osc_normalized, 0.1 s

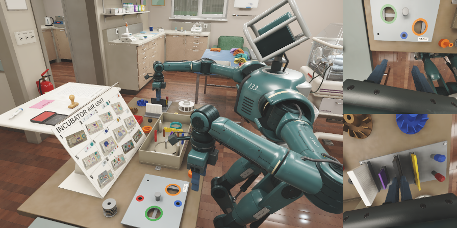R 566 -393 81, 0 0 -100, -15 -99 -1, 7. L 327 391 156, 0 0 -100, -34 -94 0, 60. Base. Camera 374 902 630, 7 -89 -45, -100 -9 2

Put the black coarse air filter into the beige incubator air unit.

[0.000, 0.000, 0.062, 0.000, 0.000, 0.000, 0.99, 0.000, 0.000, 0.000, 0.000, 0.000, 0.000, -0.09, 0.000, 0.000, 0.000]
